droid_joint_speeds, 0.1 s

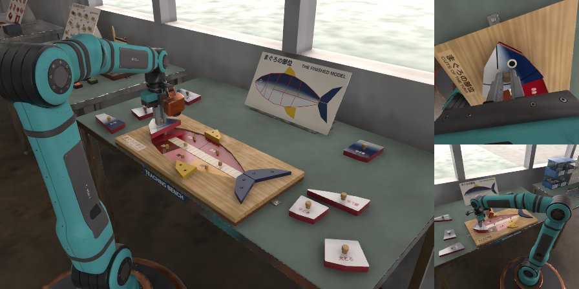R joints -18 -9 118 0 71 125, 522 148 77, 0 0 -100, 96 -29 0, 15. Base. Camera -371 -709 663, 72 49 -49, 55 -83 -3

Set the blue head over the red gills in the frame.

[-0.01, 0.01, 0.03, 0.00, -0.04, 0.01, 1.00, 0.000, 0.000, 0.00]
